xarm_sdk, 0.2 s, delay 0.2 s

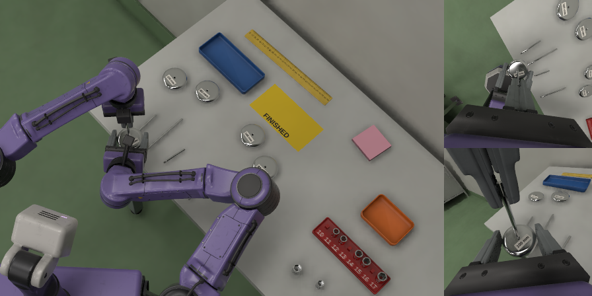R 529 -89 937, 87 -2 -50, -3 -100 0, 70. L 530 -90 1034, 0 0 -100, 11 -99 0, 5. Camera -253 -291 2643, 41 -2 -91, 4 -100 4
right.set_servo_cartesian([529.0, -89.4, 937.4, -179.8, -59.9, -1.8])
right.set_gripper_position(629)
left.set_servo_cartesian([529.8, -89.6, 1033.7, -180.0, -0.2, 6.2])
left.set_gripper_position(43)

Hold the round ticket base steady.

right.set_servo_cartesian([528.8, -89.4, 939.0, -179.9, -60.2, -1.7])
right.set_gripper_position(538)
left.set_servo_cartesian([529.9, -89.8, 1031.8, -179.9, -0.3, -57.6])
left.set_gripper_position(0)
